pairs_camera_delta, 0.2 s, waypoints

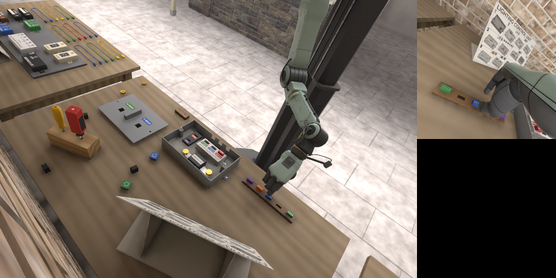R 255 201 942, -23 71 66, -74 31 -59, 12, tips 19 34 149, 21 78 150, 8 52 90, -13 48 79. Base. Camera 835, 17 -69 -71

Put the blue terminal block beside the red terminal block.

position x=-2 y=+9 z=+10 grip=+1 thumb thumb_x=+0 thumb_y=+0 thumb_z=+0 index index_x=+0 index_y=+0 index_z=+0 middle middle_x=+0 middle_y=+0 middle_z=-1 ring ring_x=+0 ring_y=+0 ring_z=+0 | base forward=+0 left=+0 turn_left=+0.0
